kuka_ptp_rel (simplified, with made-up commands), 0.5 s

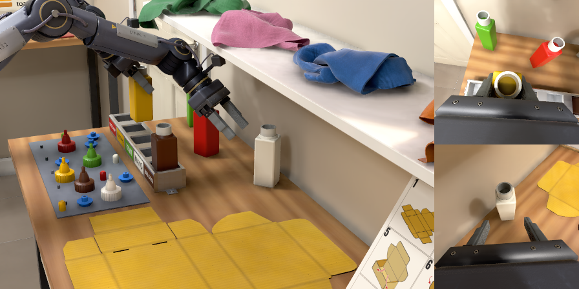R joints -27 76 -39 47 -30 47 78, 756 -175 127, 50 -51 -70, -70 -71 1, 72. L joints -36 44 -30 96 -39 14 51, 621 116 164, 62 4 -79, 6 -100 0, 49. Torso joints 571. Base. Camera 160 -1517 678, 35 86 -37, 93 -38 0

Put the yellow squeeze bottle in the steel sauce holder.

R: PTP_REL {A1 0.23, A2 0.13, A3 0.12, A4 -0.59, A5 0.20, A6 0.31, A7 0.09}
L: PTP_REL {A1 -1.03, A2 -2.20, A3 -1.08, A4 4.56, A5 -1.36, A6 -3.40, A7 -0.97}
L: GRIP(46.8)
